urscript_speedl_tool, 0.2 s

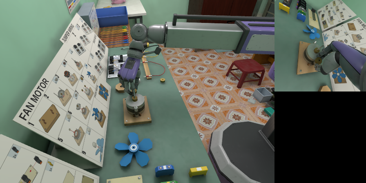R -45 452 537, 0 100 0, -45 0 -89, 21, tips 15 28 122, 24 64 123, 7 64 123, -9 32 78, -18 32 70. Base. Camera 538, -4 65 76, 100 7 0

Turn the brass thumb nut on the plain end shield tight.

speedl(in_tool([0.002, 0.003, 0.000, 0.00, 0.01, 1.31]), a=5)
rq_move(242)
set_thumb([0.005, 0.022, -0.014])
set_index([0.001, -0.007, -0.006])
set_middle([0.000, -0.006, -0.009])
set_ring([0.000, 0.000, 0.000])
set_little([0.000, 0.000, 0.000])
set_base([0.000, 0.000, 0.00])
